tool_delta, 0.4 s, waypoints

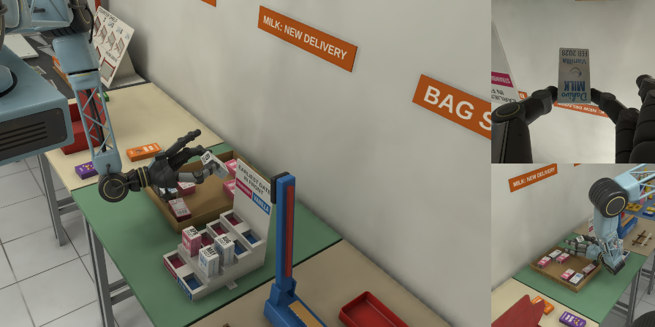R -51 723 1055, 92 -13 38, -39 -3 92, 42, tips 0 -34 175, 30 104 172, 0 32 179, -30 104 172. Camera 925, 5 57 82, 100 -8 0

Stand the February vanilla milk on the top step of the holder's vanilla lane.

R486365482482535500485t500504499i500500500m500493499r500500500
